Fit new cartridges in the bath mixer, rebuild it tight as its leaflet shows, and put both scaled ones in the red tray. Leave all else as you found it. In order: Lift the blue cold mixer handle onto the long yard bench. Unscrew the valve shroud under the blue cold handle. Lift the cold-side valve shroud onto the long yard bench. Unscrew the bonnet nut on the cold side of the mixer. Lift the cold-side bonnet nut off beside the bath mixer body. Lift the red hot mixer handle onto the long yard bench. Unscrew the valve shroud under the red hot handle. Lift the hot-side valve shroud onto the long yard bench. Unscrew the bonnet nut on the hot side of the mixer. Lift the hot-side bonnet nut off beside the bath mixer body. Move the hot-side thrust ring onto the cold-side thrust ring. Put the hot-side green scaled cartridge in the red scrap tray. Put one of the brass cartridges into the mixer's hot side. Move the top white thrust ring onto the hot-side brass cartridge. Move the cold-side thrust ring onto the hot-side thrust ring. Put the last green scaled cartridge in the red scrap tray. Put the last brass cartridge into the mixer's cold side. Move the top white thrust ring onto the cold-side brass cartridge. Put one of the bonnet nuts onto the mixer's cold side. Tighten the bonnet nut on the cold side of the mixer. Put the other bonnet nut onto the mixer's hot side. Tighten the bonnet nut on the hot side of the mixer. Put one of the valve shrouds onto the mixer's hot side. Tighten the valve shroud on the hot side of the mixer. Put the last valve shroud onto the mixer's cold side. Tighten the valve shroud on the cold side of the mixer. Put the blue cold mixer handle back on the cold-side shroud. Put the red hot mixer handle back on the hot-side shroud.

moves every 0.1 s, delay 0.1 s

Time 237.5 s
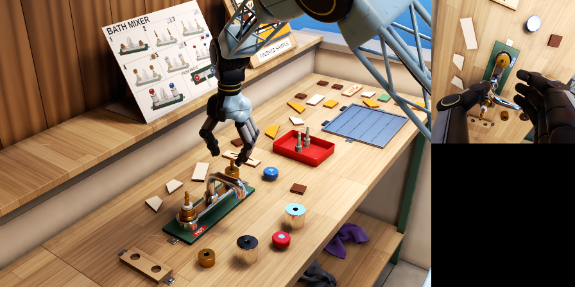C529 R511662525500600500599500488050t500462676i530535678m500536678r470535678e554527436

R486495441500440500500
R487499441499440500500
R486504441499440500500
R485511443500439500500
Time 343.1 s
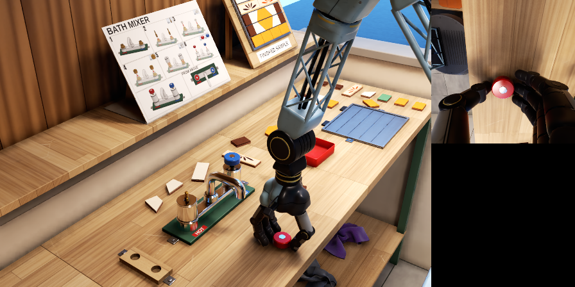C529 R544699483499600501420498560043t500465676i530532678m500532679r470531678e574521454

R500481500t500514496r500494499
R500476500t500512497i500496499m500486497r500496499
R500477500t500509498i500498500m500487498r500498500
R500486500t500506499i500500501m500488498r500500501
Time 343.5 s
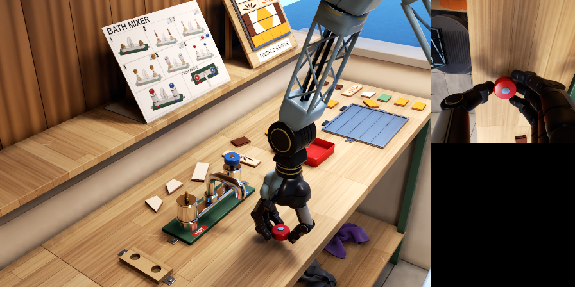C529 R544693483499600501420498560040t500471674i530524676m500535678r470524676e579517450

R500495500t500504499i500501501m500488498r500501501
Rt500503500i500502501m500489498r500502501
Rt500502500i500503501m500490499r500503501
R500498500t500501500i500504501m500492499r500503501
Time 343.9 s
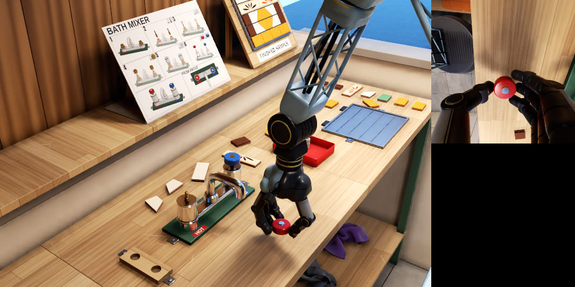C529 R544689483499600501420498560041t500470675i530525677m500534679r470525677e581515447

R500490500t500501500r500503501
R498480501t500501500m500494498
R493466502t500501500i500502500r500502500
R485455504
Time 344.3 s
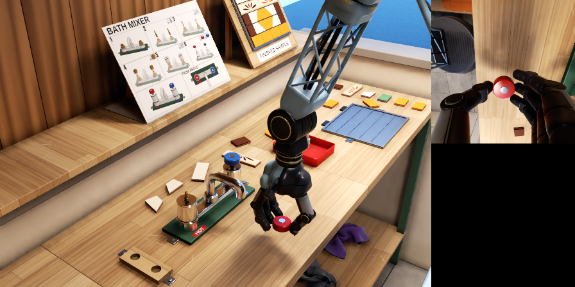C529 R544685483499600501420498560042t500468676i530528678m500533679r470528678e584513445

R474452507m500495499
R464455510t500504499i500499500m500494499
R454463513t500505499m500493499r500499500
R447471514
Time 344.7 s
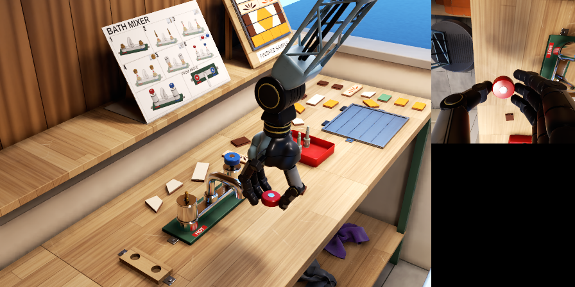C529 R532664487498600502420498560042t500467676i530529678m500532678r470529678e590508436

R443481515t500506499i500499500r500498500
R441488516
R441496517t500505499m500494499e464520511
R442503516t500503499r500501500
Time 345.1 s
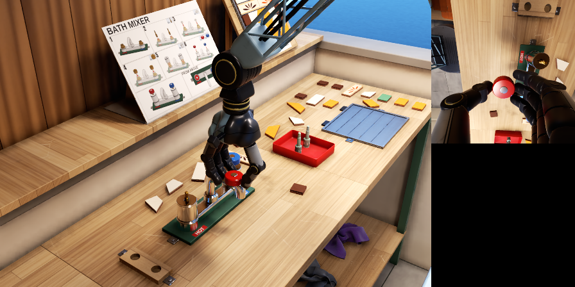C529 R511657493499600501420499560041t500468676i530528678m500532679r470527678e582512439

R445512514t500502499i500501500m500494499
R452519513m500495499
R469522509r500501500
R484520504m500494498
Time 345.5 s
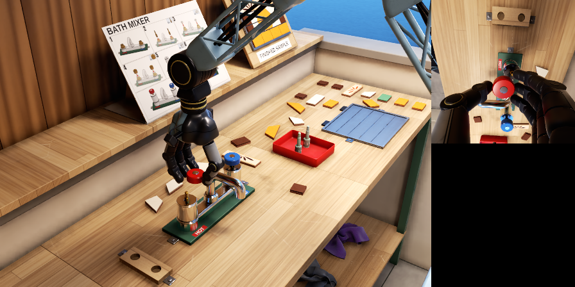C529 R489661499500600501420499560042t500467676i530528678m500532679r470528678e565523445

R495512501t500504499i500499500m500493498r500499500
Rt500505499
Rt500506499i500498500m500493499
R501499500500500501500
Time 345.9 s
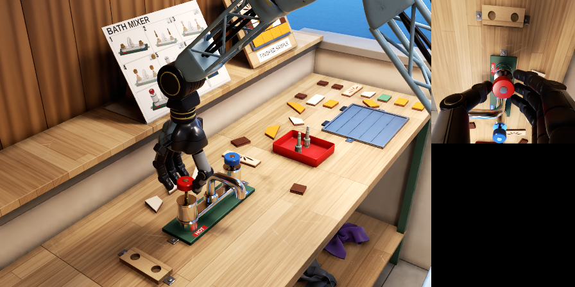C529 R484667500499600501420499560042t500467676i530528678m500532679r470528678e561527447

R500501500m500494499
R500505501t500504499i500501500
R500510501t500503499r500501500
R500512501t500502500m500494499
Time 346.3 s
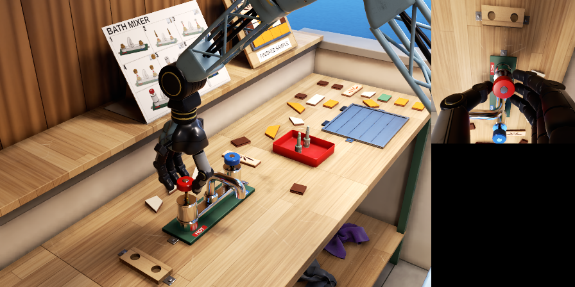C529 R484667500498600501420498560041t500468676i530527678m500533679r470527678e561527447

R500512500i500501500
R500510500
R500507500t500503499
R500503500
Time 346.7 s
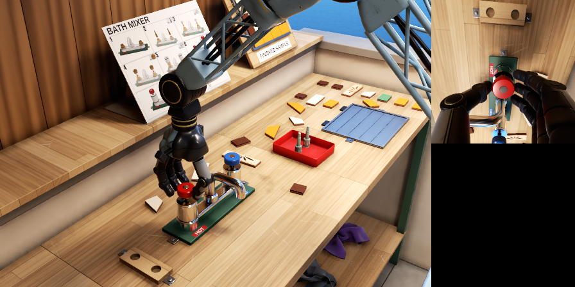C529 R484672501499600501420498560042t500466677i530528678m500532679r470528678e559529449

hold
hold
Rt500502500m500497499
Rt500500501m500499500
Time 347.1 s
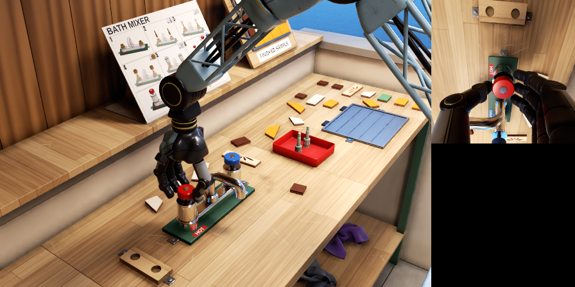C529 R484673501498600501420498560042t500466676i530528678m500532679r470528678e559529449

Rt500499500i500501500m500501500r500501500
hold
Rt500499499i500502500m500501500r500502500
Rt500498500i500502500m500502500r500502500
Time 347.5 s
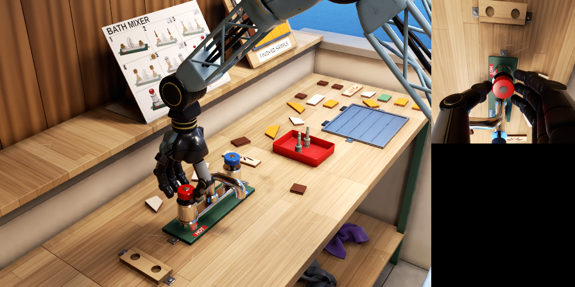C529 R484673501498600501420498560045t500465677i530529678m500533679r470529678e559529449

Rt500495500i500506500m500505500r500506500
Ri500506500m500504499r500506500
Rt500497499m500502499r500505500
hold
